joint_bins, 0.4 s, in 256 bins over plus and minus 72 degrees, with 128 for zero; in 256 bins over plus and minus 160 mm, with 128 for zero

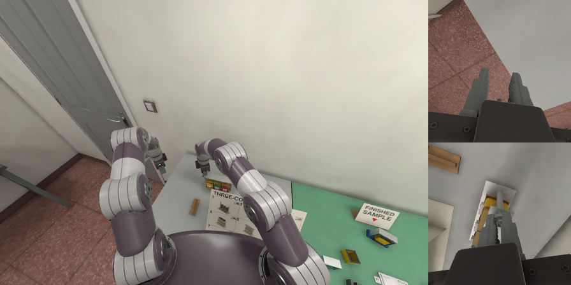R joints -33 57 18 58 1 46 -77, 494 95 160, 0 1 -100, 94 33 0, 10. L joints 21 43 26 74 0 37 -76, 494 352 171, 0 0 -100, -82 -57 0, 31. Torso joints 827. Base. Camera 23 8 905, 70 4 -71, 6 -100 0

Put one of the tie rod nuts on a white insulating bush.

128 128 128 128 128 128 129 67 128 128 128 128 128 128 128 83 128 128 128 128
